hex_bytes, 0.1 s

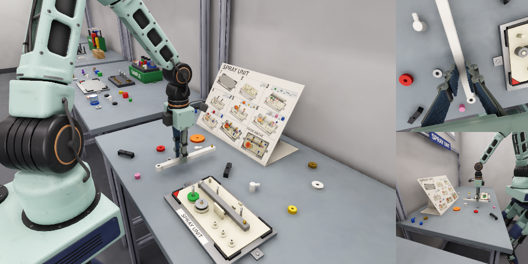R -63 469 713, 0 100 -1, 54 -1 -84, 17. Base. Camera 525, -1 47 88, 100 1 0

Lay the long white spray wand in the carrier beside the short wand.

80380C7B9800800800FFE800800800
